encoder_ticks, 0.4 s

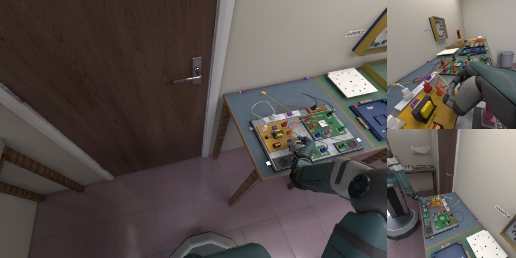R joints -49 55 106 -48 63, 465 521 33, 1 82 -57, 99 6 9, 0, tips 20 39 105, 20 48 106, 7 44 67. Torso joints 640. Base. Head 77 58. Camera -47 237 743, 12 51 -85, 98 -22 0
1492,2675,3258,1506,2762,0,20,39,105,20,48,106,7,44,67,640,0,0,2048,2928,2712

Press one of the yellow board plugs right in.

1492,2672,3261,1512,2762,6,17,31,107,18,64,108,6,44,75,639,0,0,2048,2926,2712
